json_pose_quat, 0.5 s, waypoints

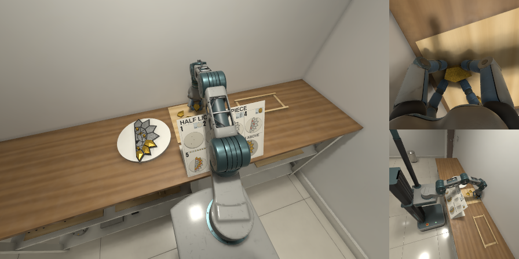R 734 -102 27, 0 0 -100, -47 88 0, 50, tips 0 -35 158, 35 0 157, 0 35 158, -35 0 158. Base. Camera 12 140 741, 59 -19 -79, -30 -95 0
{"arm": {"position": [0.734, -0.102, 0.027], "rotation": [0.003, 0.245, -0.970, 0.001], "gripper": 0.050, "thumb": [0.000, -0.035, 0.158], "index": [0.035, 0.000, 0.157], "middle": [0.000, 0.035, 0.158], "ring": [-0.035, 0.000, 0.158]}, "base": [0.000, 0.000, 0.000]}

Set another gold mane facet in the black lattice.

{"arm": {"position": [0.734, -0.102, 0.026], "rotation": [0.001, 0.245, -0.970, 0.001], "gripper": 0.028, "thumb": [0.000, -0.029, 0.158], "index": [0.030, 0.000, 0.157], "middle": [0.000, 0.029, 0.158], "ring": [-0.029, 0.000, 0.158]}}
